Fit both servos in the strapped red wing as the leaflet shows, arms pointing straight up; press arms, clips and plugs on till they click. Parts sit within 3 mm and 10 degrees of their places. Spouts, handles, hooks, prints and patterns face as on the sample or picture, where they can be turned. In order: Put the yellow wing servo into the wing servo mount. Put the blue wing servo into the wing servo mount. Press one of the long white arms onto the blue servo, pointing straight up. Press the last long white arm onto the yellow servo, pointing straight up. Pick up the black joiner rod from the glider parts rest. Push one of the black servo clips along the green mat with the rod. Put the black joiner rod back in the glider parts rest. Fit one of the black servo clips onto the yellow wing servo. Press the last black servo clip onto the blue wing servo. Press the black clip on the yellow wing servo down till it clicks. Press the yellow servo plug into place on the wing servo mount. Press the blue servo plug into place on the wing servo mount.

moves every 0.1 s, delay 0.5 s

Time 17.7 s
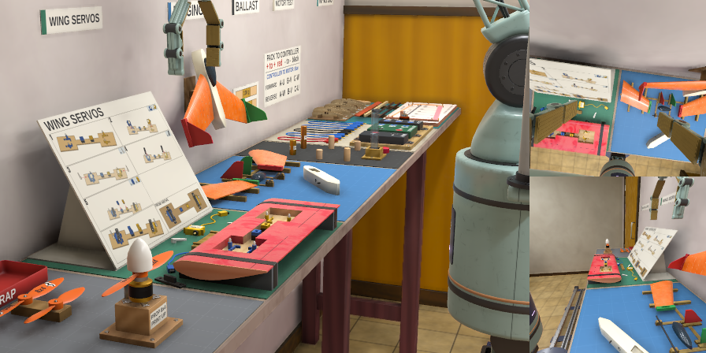C513 R464552705500600500536500593176e558401683

hold
B500498503
B500493512
B500487526
B500480539
B499473551
B498467561
B496462569
B494459575
B491457579
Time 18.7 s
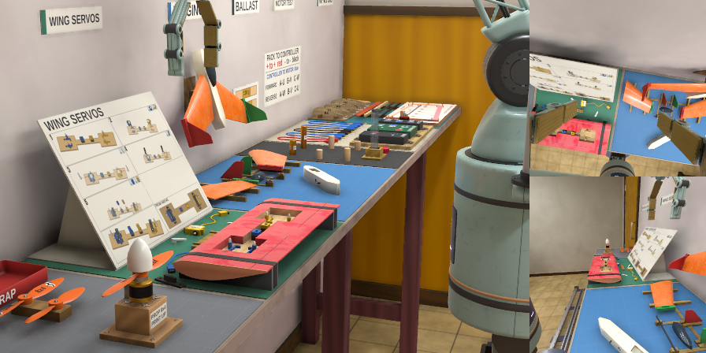C513 R463552700500600500532500595176e559401683

B489456582
B487457581
B484460578
B483465573
B484469565
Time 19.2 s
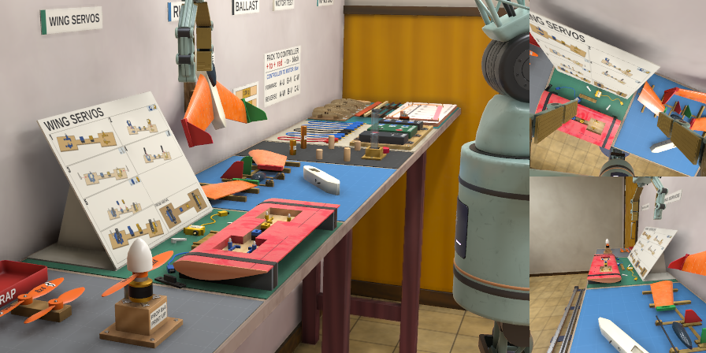C513 R467552676500600501509499600176e563401681

B485474556
B487480545
B490486533
B494492520
hold
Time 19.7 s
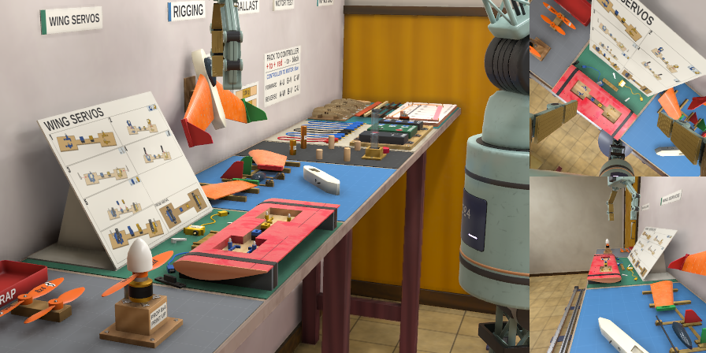C513 R484552648500600501481499598176e574401679

hold
hold
hold
hold
R497505501500501500496
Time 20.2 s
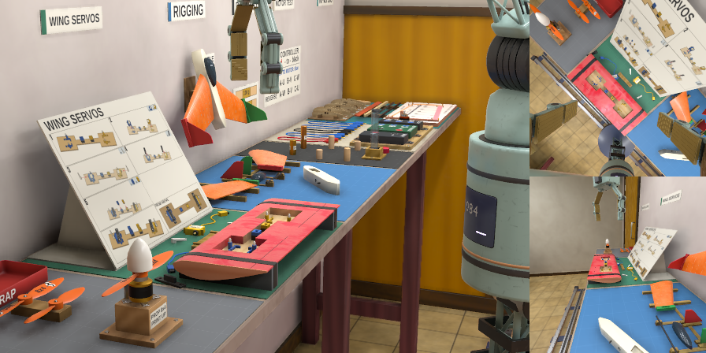C513 R496552637499600501469499595176e583401679

R494511503500503500470
R487522507500507500500
R482531509500510500460
R476540512500513500460
R473547513500515501460
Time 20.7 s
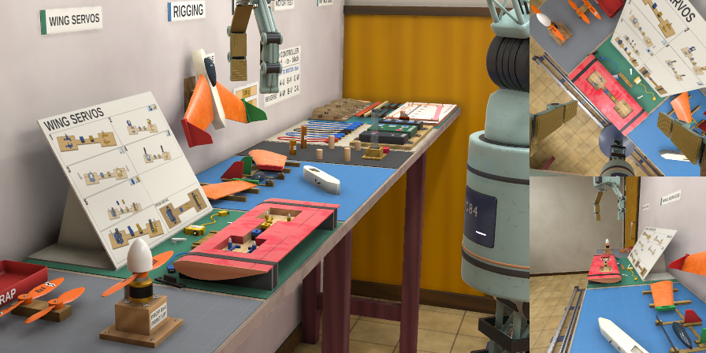C513 R495552637500600500469500595176e583401679

R472550515500517501460
R472551515500517501460
R472551514500517502460
R473552514500517502460
R476552513500517502462
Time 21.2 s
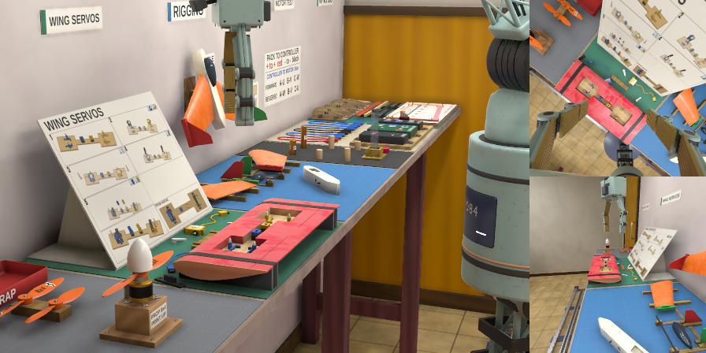C513 R487567641501600500485500599130e572406678

R479552511500516502500
R484546508500514502500
R489538506501511502500
R494525504500508502500
R498515500500504502500
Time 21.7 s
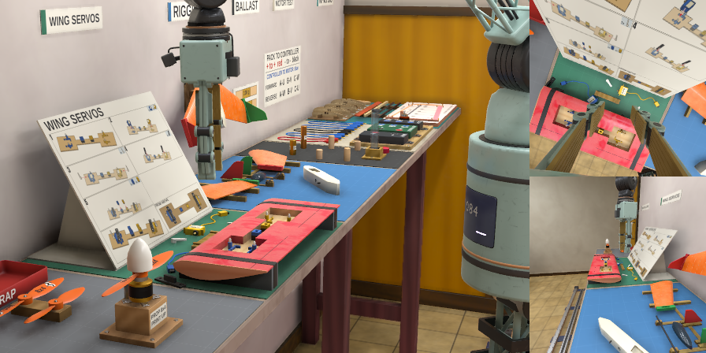C513 R473593649502600500516500599058e550421676

R500506500500502502500
hold
hold
hold
R500502500
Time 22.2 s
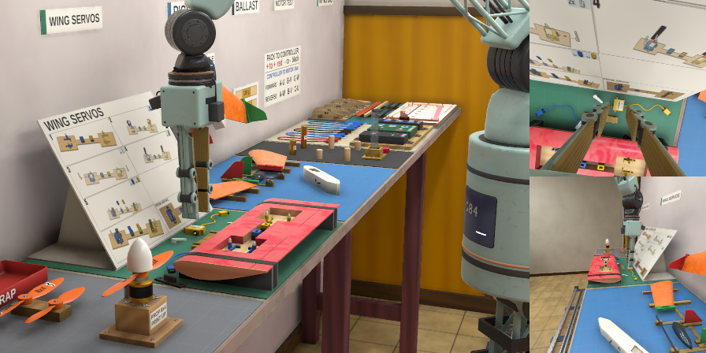C513 R466613652501600500536500593042e535435674

R500505500
R500509500
R499511500
R499511501
R500510501
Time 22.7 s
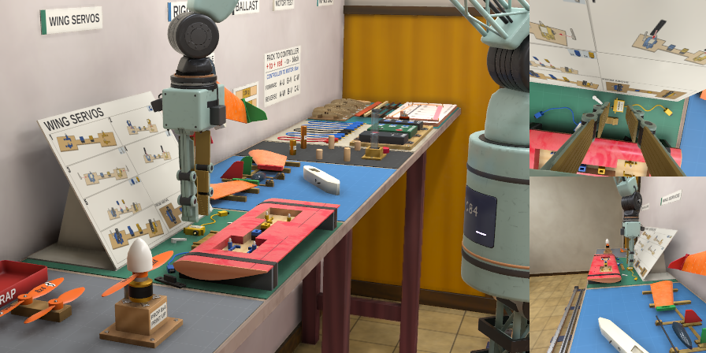C513 R467614652500600500537500593042e534435674

R501507500
R500505500
hold
hold
R500499500500500500486
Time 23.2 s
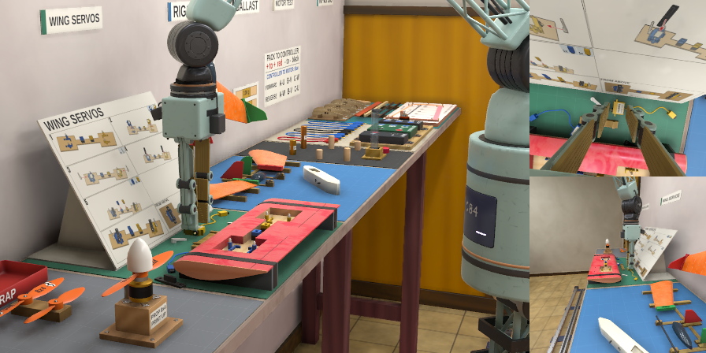C513 R466618652500600500536500593042e532438673

hold
hold
hold
hold
R500500500500500500496
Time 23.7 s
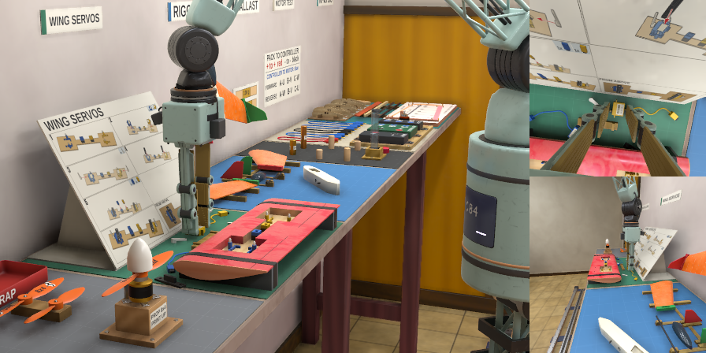C513 R466620652500600500536500593042e531439673

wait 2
R500497500500499500500
R500493499500497500500
R501486499500494500500
R501480499500490500500
R502472500500482500500
R502466499500474500500
R503463498501466499500
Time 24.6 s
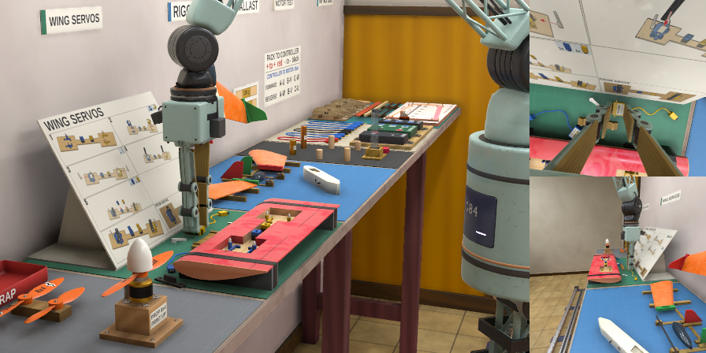C513 R466619652500600500536500593030e531439673

R503464497501460499500
R504466497501457499500
R505468497500456499500
R507470496500456499500
R508472495500455499500
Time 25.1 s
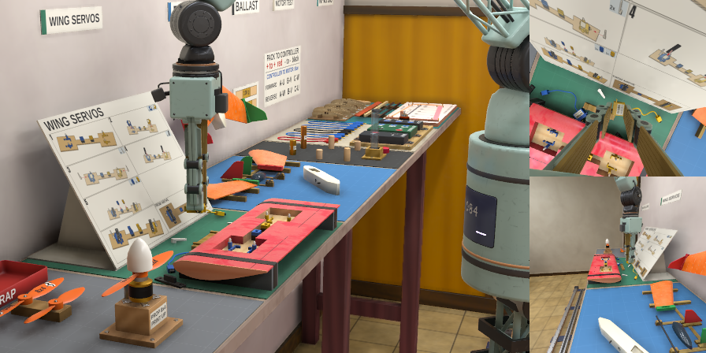C513 R467606652499600500505500600030e538432675

R509475494500455499500
R509478494500455499500
R510480493500456499500
R512482492500456500500
R513484492500455500500
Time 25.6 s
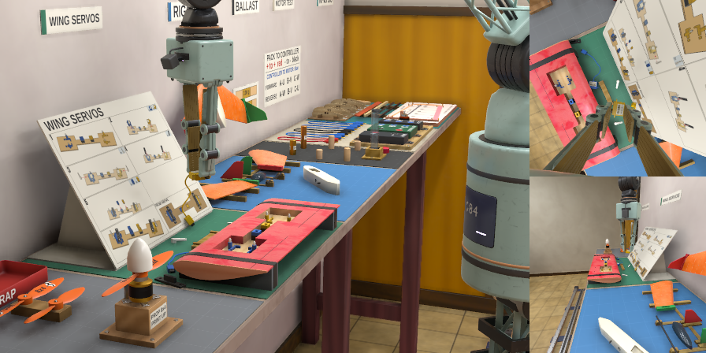C513 R470589650499600500434500575030e548422677

R513487491500455500500
R514489491500455499500
R515492490500456499500
R517494489500456499500
R520497489500457499500
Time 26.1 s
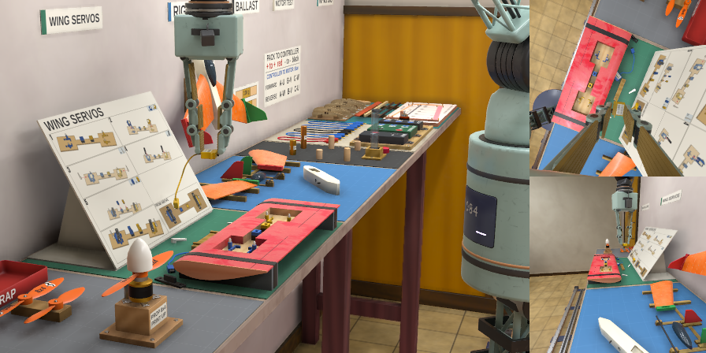C513 R475578646499600500400499505030e557416677

R522503490500460499500
R523510494500467499500
R522517500500477500500
R521524506499487499500
R520528511499495499500
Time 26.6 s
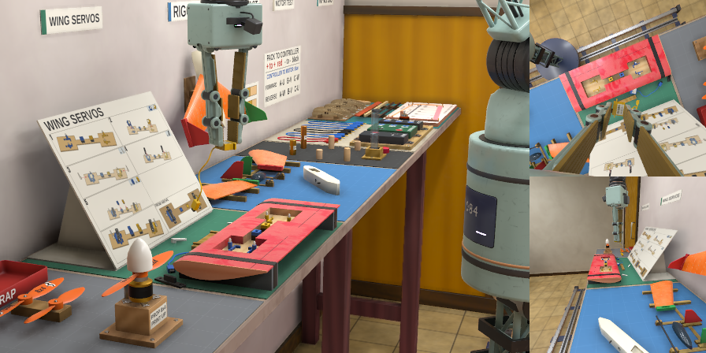C513 R483574641499600500427500431030e564411676

R519530515
R519530516500500500500
R519531516
R518531516
R516530514
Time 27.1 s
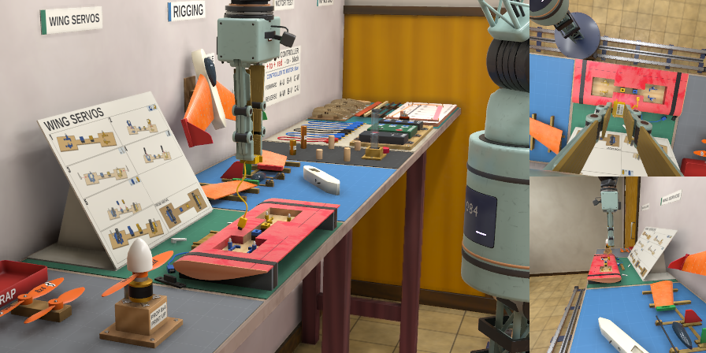C513 R494582640500600500464500407030e567410674

R513527512
R510524508
R506519505
R503513502
R500507500
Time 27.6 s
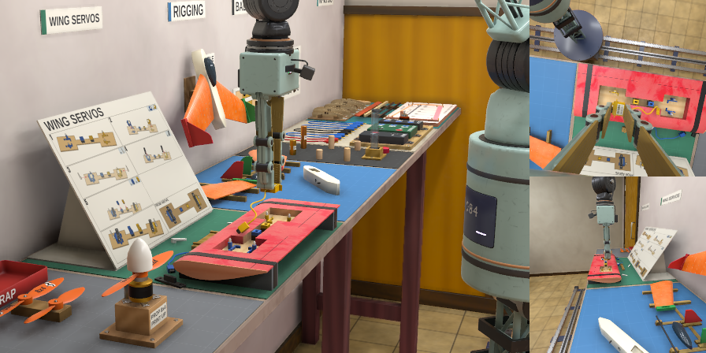C513 R504598648500600500464500407030e562413674

R500503499
hold
hold
hold
hold
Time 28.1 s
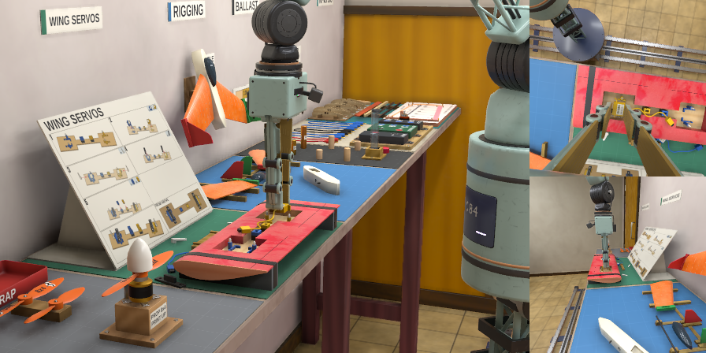C513 R508608652500600500464500407030e556417672

hold
R500502500
R500504500
R499507500500499500500
R499508500
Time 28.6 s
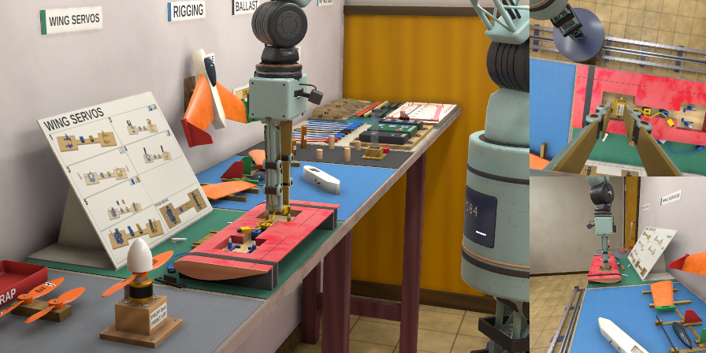C513 R508608651500600500464500407030e556418672

R500509500
R500508500
R500505500500500501500
R500503500
hold
hold
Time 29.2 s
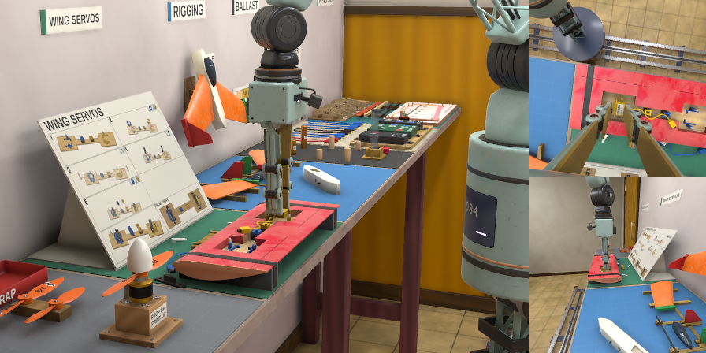C513 R507611651500600500465500406030e554420671

R500501500501500499510
R500501500501500500508
hold
hold
hold
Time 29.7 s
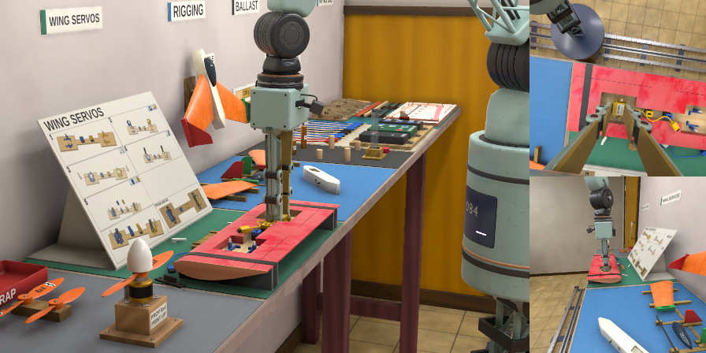C513 R507613651499600500465500406030e552421670

hold
R499496500
R498492499
R493486495
R486483489500500500505
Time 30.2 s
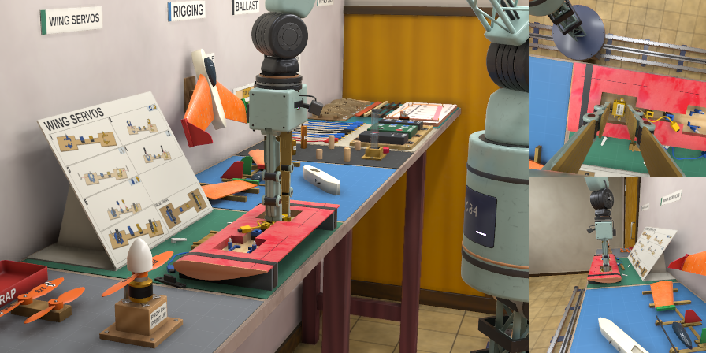C513 R507613651500600501465501406038e552421670

R475482482
R466483475500500499508
R458489469
R453496466499500500500
R453505466
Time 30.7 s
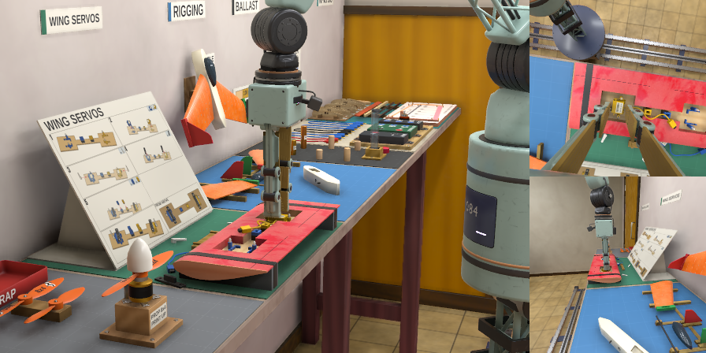C513 R506610651499600501465501406038e554420670

R456512468
R465517474
R474519481499501502500
R485517489
R492513495
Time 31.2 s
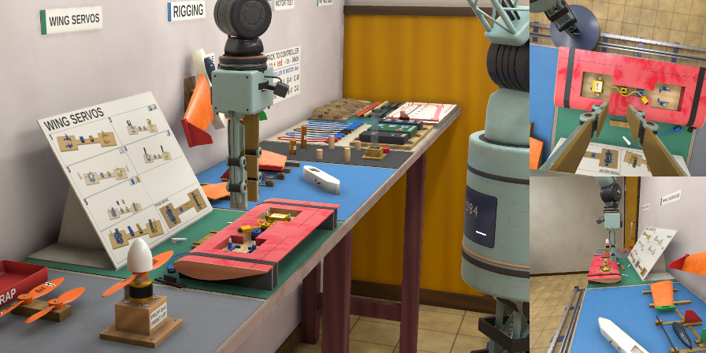C513 R488603638501600501465501406047e551423666

R497507499
hold
hold
hold
R500501500
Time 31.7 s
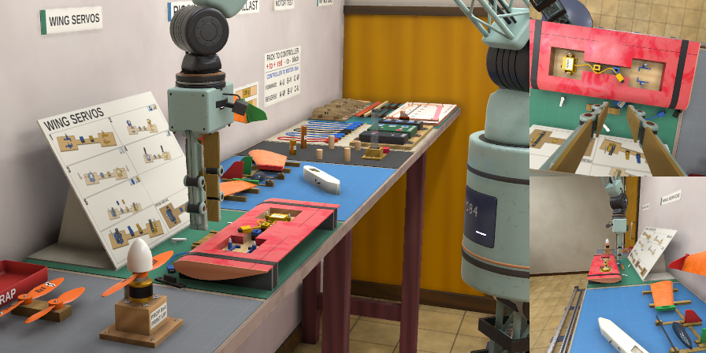C513 R472610626502600501464502407047e540436658

R501503500
R501506500
R502509500
R501512500
R501512500
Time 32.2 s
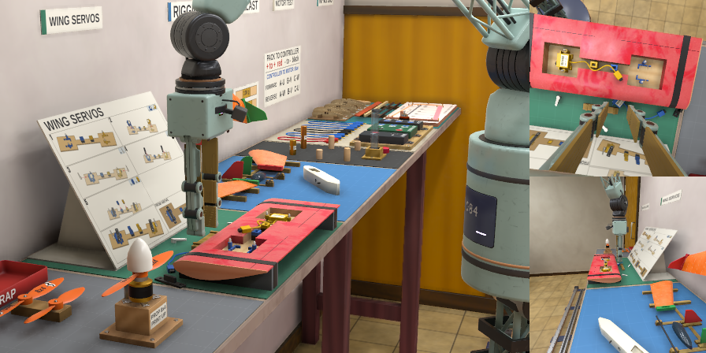C513 R472612626500600500464500407047e539437658

R500511500499500500500
R501509500
R501506500
R500504499
hold
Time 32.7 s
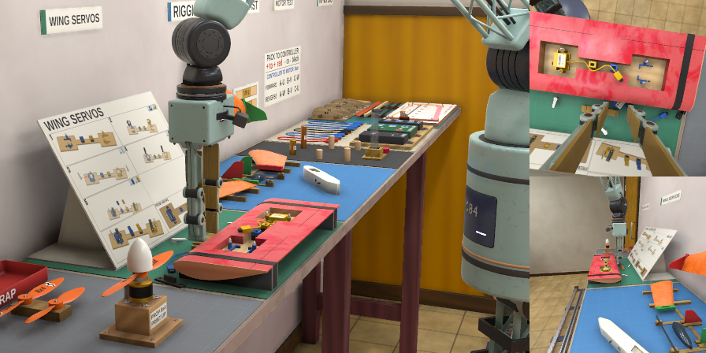C513 R472616626500600500464500407047e538439657

hold
R500500500500500500478
hold
hold
hold
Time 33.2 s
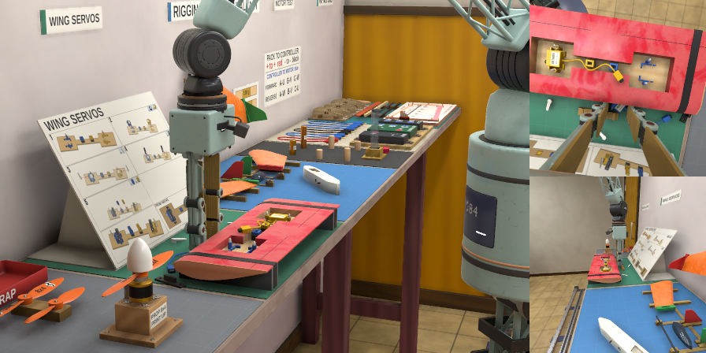C513 R472620625500600500464500407047e536441657

hold
hold
hold
hold
R500500500500500500490
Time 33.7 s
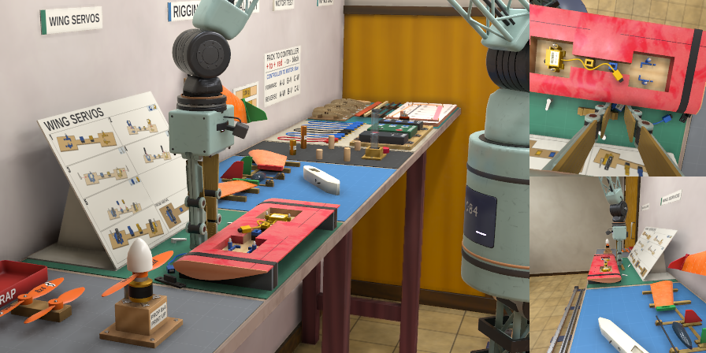C513 R472620625500600500464500407032e536441657

hold
hold
hold
hold
R500499500501500502500
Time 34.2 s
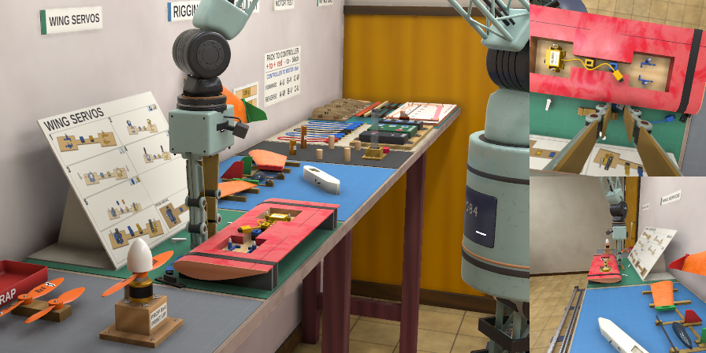C513 R472620625500600500464500407031e536441657

R500499500501500503500
R499497499502500505500
R498497497503500507500
R496496492503500507500
R494497489502500505500
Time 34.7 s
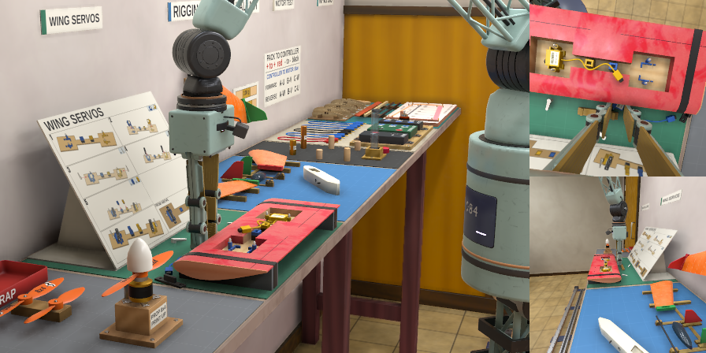C513 R472620625500600500464500407030e536441657

R490499488
R486500489
R483501491499500498500
R483501495498499496500
R484504498497499494500
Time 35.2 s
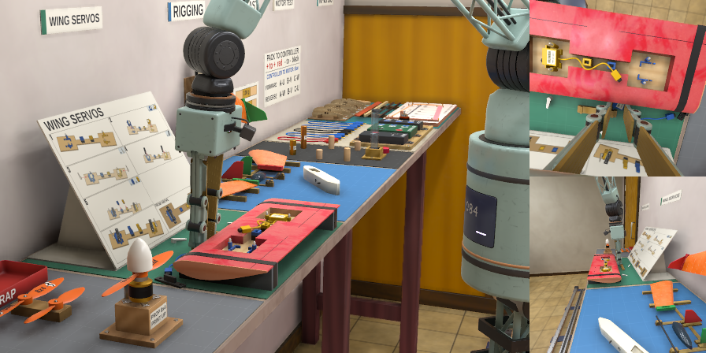C513 R471619624491600503464499407030e539439654

R487504499496500494500
R491503500497500496500
R496502500498500498500
hold
hold
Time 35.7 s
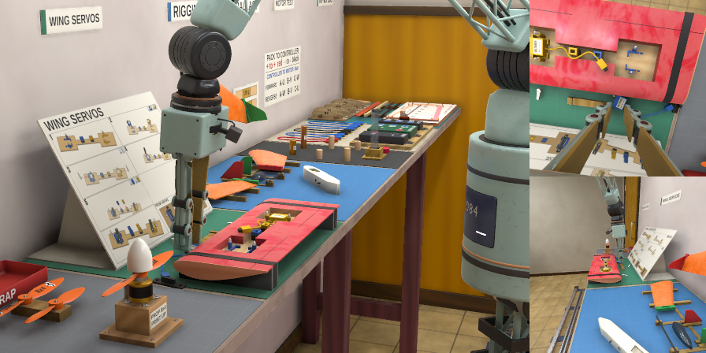C513 R464618619493600504464501407030e536443652

R500500500500500500512
hold
hold
hold
hold
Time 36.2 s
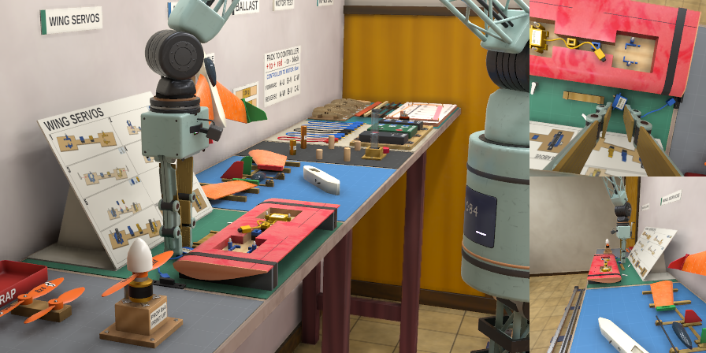C513 R461620619500600500465500406029e531447654

hold
R501500500500503500500
R503499499500506500500
R506499498500511500500
R508499497500514500500
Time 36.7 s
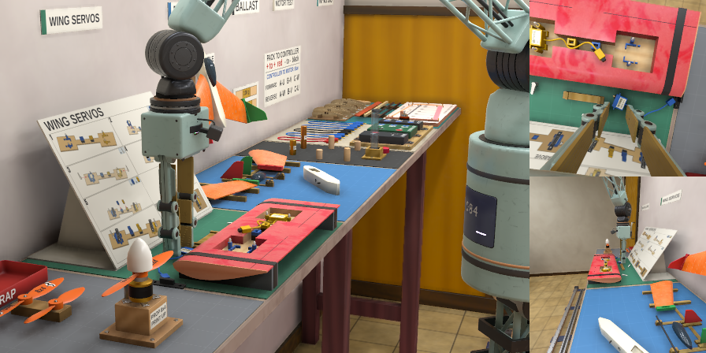C513 R461620619500600500465500406042e531447654

R510501496501513500500
R509501496501511500500
R507502496500508500500
R504501498
R502501499500502499500
hold
